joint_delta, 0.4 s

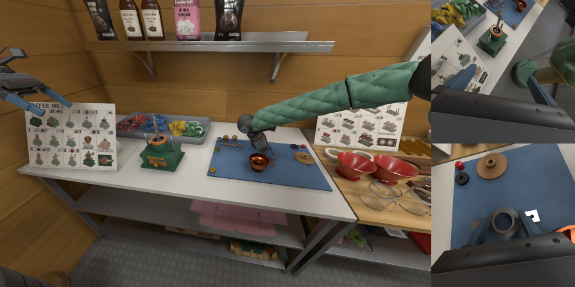R joints 112 19 -126 102 -89 98 -21, 753 -125 32, 6 -67 -74, -100 -10 0, 64. L joints 91 105 -67 109 138 -93 -47, 470 635 311, 19 -67 -72, -89 -42 15, 110. Torso joints 480. Camera 145 25 486, 80 18 -58, 22 -98 0

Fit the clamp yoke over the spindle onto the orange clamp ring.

R500500500500500500500472
